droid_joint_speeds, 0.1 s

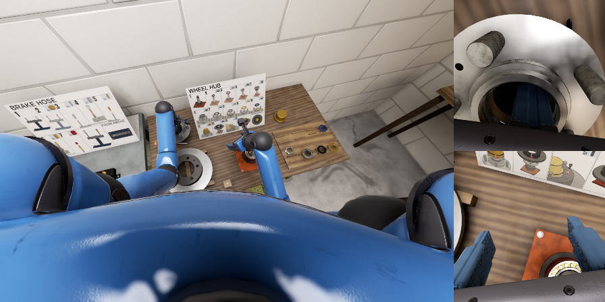R joints -24 -7 126 10 -86 160, 440 -14 150, 42 38 -83, 71 -70 4, 86. L joints 14 16 84 0 -99 66, 522 329 33, 1 0 -100, -99 17 -1, 0. Torso joints 723. Base. Camera 91 6 817, 40 3 -92, 8 -100 0

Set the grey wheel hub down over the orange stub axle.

[0.00, 0.03, -0.03, 0.00, 0.00, 0.00, 0.08, 0.02, 0.18, -0.24, 0.00, 0.04, -0.02, 0.98, 0.000, -0.004, -0.002, 0.00]
